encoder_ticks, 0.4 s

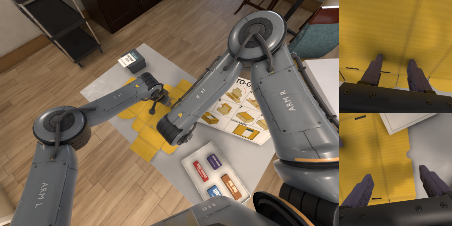R joints 103 9 -127 127 -71 -18 79, 344 -129 861, 24 -21 -95, -80 -59 -7, 93. L joints 84 -4 -112 65 -51 0 104, 541 -115 820, 15 -26 -95, 84 54 -1, 50. Torso joints 480. Base. Head -20 69. Camera 213 -20 1508, 34 -13 -93, -35 -94 0
3220,2155,604,3497,1238,1848,2944,93,3005,2005,776,2786,1471,2049,3229,50,480,0,0,2048,1816,2831

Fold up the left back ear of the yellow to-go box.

3249,2198,537,3513,1210,1841,2898,94,3001,2001,771,2783,1473,2038,3231,50,480,0,0,2048,1816,2830
